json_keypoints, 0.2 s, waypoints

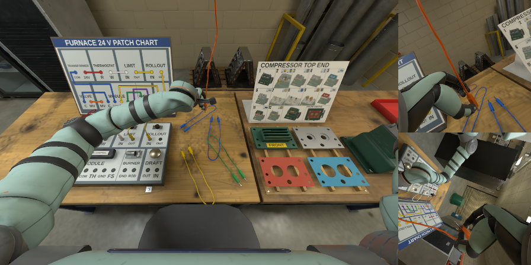R 507 -64 589, 72 50 -47, -57 82 0, 3, tips 15 27 91, 15 48 91, 5 38 52. L 541 -20 186, 17 -35 -92, -99 -5 -16, 25, tips 13 -23 104, 20 -60 105, 5 -60 105. Base. Head 0 49. Camera 120 -1 571, 58 0 -81, 0 -100 0
{"right": {"points": [419.8, -124.4, 645.1, 513.4, -73.7, 588.5, 500.2, -54.6, 588.6], "thumb": [14.9, 27.1, 90.6], "index": [15.5, 47.5, 91.1], "middle": [5.2, 38.3, 52.3]}, "left": {"points": [520.4, 21.9, 296.1, 519.1, -21.7, 182.1, 563.0, -19.3, 189.4], "thumb": [13.1, -22.6, 103.7], "index": [20.0, -59.5, 105.2], "middle": [5.4, -60.1, 104.8]}, "base": [0.0, 0.0, 0.000], "head": [0.000, 0.851]}

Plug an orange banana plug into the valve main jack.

{"right": {"points": [419.6, -124.3, 645.2, 512.3, -72.2, 588.6, 501.0, -55.8, 588.7], "thumb": [14.9, 34.0, 87.6], "index": [15.9, 42.0, 88.6], "middle": [5.3, 38.3, 52.3]}, "left": {"points": [520.1, 19.4, 296.1, 516.7, -24.4, 181.8, 564.9, -21.8, 189.8], "thumb": [12.4, -18.5, 104.5], "index": [20.0, -59.9, 105.8], "middle": [5.2, -60.3, 105.4]}, "head": [0.001, 0.849]}
